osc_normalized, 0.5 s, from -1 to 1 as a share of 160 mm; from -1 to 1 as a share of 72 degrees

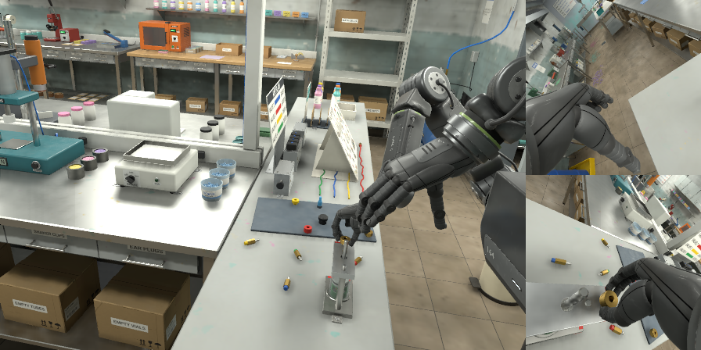R 451 -135 145, -1 0 -100, 69 -73 0, 22, tips 12 22 104, 20 57 105, 6 56 105, -8 35 48, -18 34 43. L 486 301 455, 0 0 -100, -100 0 0, 81, tips 13 10 103, 18 -89 104, 3 -90 105, -11 -90 102, -24 -88 86. Base. Camera 665 771 719, 0 -91 -41, -100 -3 5

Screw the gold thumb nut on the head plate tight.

[-0.002, 0.000, -0.002, 0.004, 0.004, 0.826, 0.34, 0.000, -0.017, 0.002, 0.000, 0.007, 0.001, -0.003, 0.012, -0.001, 0.000, 0.000, 0.000, 0.000, 0.000, 0.000, 0.001, -0.008, 0.001, 0.000, 0.000, 0.000, -1.00, 0.000, 0.000, 0.000, 0.000, 0.000, 0.000, 0.000, 0.000, 0.000, 0.000, 0.000, 0.000, 0.000, 0.000, 0.000, 0.000, 0.000, 0.000]
